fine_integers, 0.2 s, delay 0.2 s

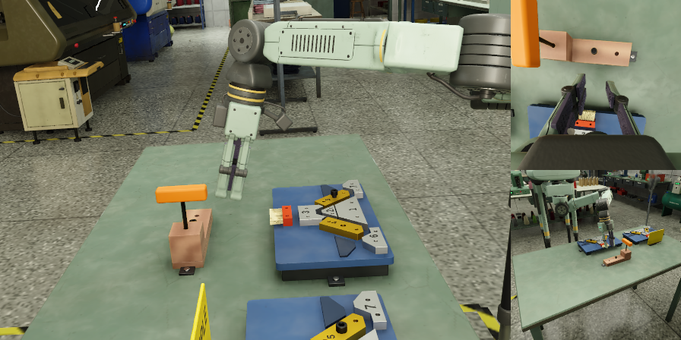R 736 147 98, 25 8 -96, 11 -99 -5, 34. Base. Camera 632 1030 446, 6 -94 -34, -100 -4 -7
73610,14657,9804,-30467,-1513,-3990,3416,0,0,0

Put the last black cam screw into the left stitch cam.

80033,15945,8007,-31327,-365,-31,3416,7,-1,0
